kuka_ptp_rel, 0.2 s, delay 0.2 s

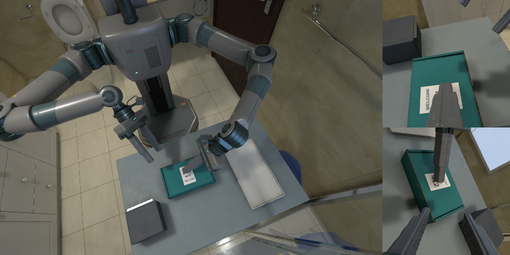R joints 105 40 -92 132 -124 76 35, 619 -93 147, 70 24 -67, 67 -52 52, 60. L joints 97 29 -98 80 -49 54 -55, 704 3 78, 0 -71 -70, -100 3 -3, 0. Torso joints 573. Base. Camera 903 -8 797, -46 12 -88, 35 93 -6

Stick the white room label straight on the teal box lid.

L: PTP_REL {A1 -0.15, A2 0.09, A3 0.00, A4 0.13, A5 -0.12, A6 -0.11, A7 -0.03}
